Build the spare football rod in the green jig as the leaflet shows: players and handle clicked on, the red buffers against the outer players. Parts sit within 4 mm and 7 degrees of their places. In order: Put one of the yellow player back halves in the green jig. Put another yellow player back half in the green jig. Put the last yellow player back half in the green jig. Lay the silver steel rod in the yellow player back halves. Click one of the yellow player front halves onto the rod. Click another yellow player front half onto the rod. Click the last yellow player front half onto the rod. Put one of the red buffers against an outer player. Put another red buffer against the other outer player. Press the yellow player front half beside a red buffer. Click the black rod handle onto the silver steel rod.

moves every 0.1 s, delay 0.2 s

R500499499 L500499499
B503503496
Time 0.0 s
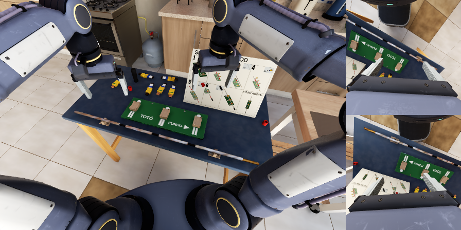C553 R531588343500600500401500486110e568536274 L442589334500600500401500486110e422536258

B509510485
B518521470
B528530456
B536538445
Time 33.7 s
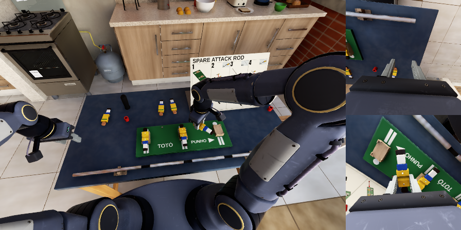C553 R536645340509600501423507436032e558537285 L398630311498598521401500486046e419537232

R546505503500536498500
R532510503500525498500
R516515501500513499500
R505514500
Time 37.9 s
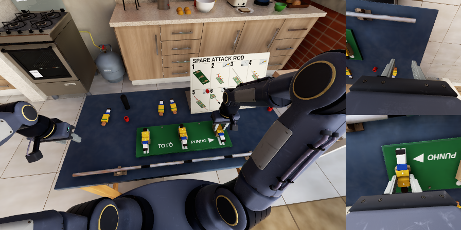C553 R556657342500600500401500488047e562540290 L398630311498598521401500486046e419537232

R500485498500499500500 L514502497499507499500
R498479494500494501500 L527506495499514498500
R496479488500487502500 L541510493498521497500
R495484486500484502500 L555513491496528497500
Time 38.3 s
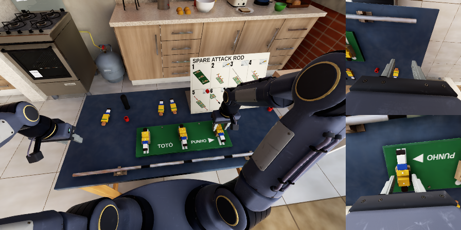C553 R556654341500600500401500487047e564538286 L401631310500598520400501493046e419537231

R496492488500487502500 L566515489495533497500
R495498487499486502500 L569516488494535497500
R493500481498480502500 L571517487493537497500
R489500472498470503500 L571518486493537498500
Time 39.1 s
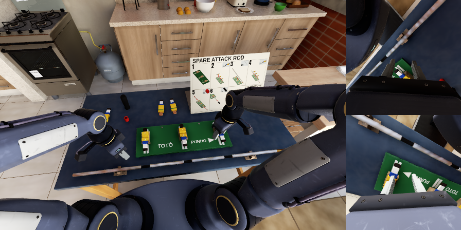C553 R549648324494600494431492428047e570537272 L454644302514599495436512576046e419537254

R487504460494454502500 L557514490495530501500
R491507470494463501500 L544510492497523501500
R495509481496473500500 L531507494498516501500
R498508491498484500500 L517504497498509500500
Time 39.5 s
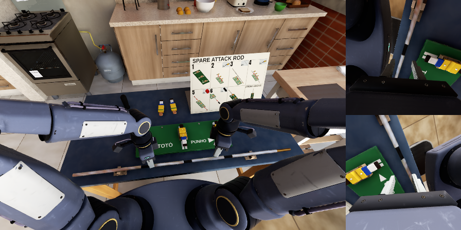C553 R543650307499598482493482402047e571537269 L479651297506598482477519595046e432539277

L507502498
L502500499
R499499499500500500500
hold
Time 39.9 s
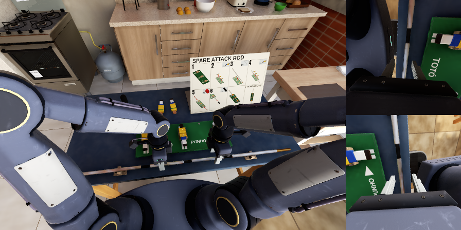C553 R543652303503598480512479403047e570537271 L486652296503598479488521597046e435541281

hold
hold
R499499500 L498500499
hold
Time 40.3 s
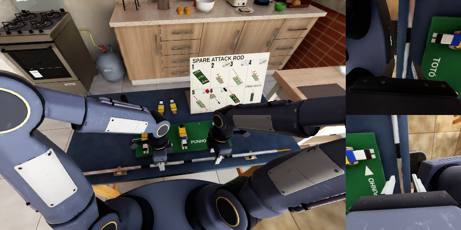C553 R543652303503598479512479403047e570537272 L486652296503598479488521597046e435540281

hold
hold
R501509499 L500509499
R501518499 L500518499501500501500
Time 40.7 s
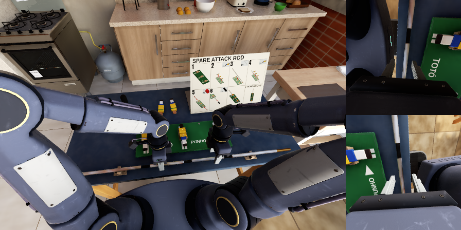C553 R542652304503598480512479403047e570537272 L486652296503598479488521597046e435540281

R501522499 L500522500
R500519499 L501519499
R500512499 L500511499
hold
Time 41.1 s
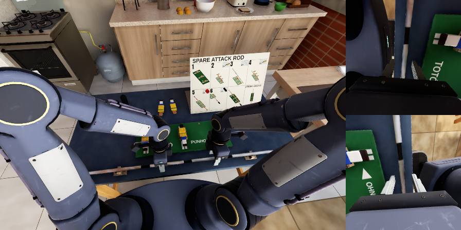C553 R543660304503598479512479403047e566537280 L486660296502598480487520597046e439543286

hold
R500499499500500500500
R500499499500500500460 L499500499500501500460
R499499499500500500460 L500500499500501500460
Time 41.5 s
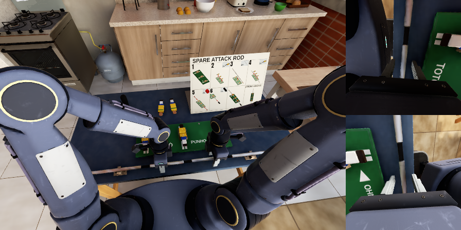C553 R543661304503598479512479403047e566538282 L486661297502598480487520597046e440543287

R499499499500500500460 L500500499500500500460
R500500499500500500460
R500500500500500500470 L499499499500500500463
hold
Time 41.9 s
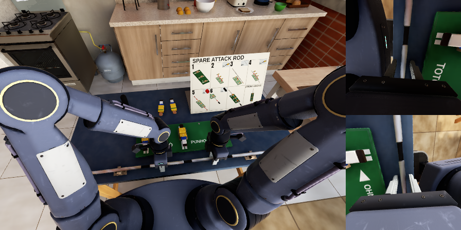C553 R543661304503598479512479403016e566538282 L486661296502598480488520597022e440543287

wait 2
R500498500 L500498499
R499491502 L499491501
R499482505 L499482505
R498475516 L498475515
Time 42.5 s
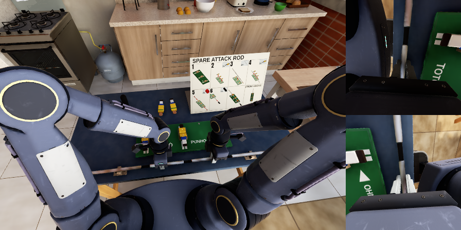C553 R543661303503598479512479403014e566538281 L486661296502598479488521597014e439543286

R496474528 L496474528
R494482543e489501516 L494481543
R493492552 L493492551
R493498554 L493498554500500499500
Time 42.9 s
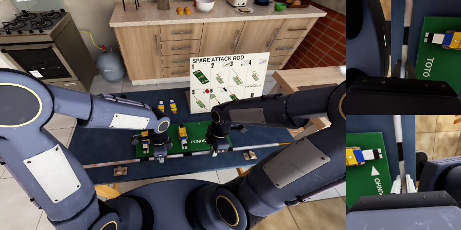C553 R542651313502598479512479403014e566537280 L484651305502598480488520597014e435543285

R494501548 L494501547
R496503535 L496503535
R497505523 L497505522
R498503510 L499503510
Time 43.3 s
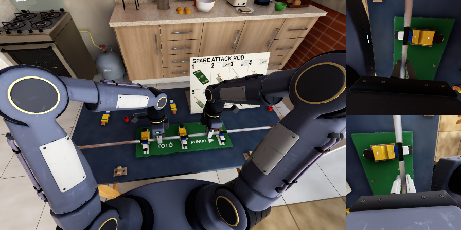C553 R539651333502598479513479403014e559541294 L482651326502598479487521597014e436548294

L499500503500501499500
hold
hold
hold
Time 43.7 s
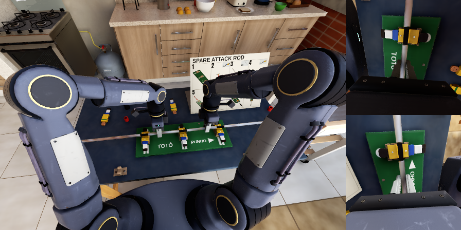C553 R538652338502598479512479403014e558542296 L481652331503598479488521597014e436550296

hold
L501499498
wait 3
R499502499 L500501499
R499505499 L500504499
R499507499 L500506499
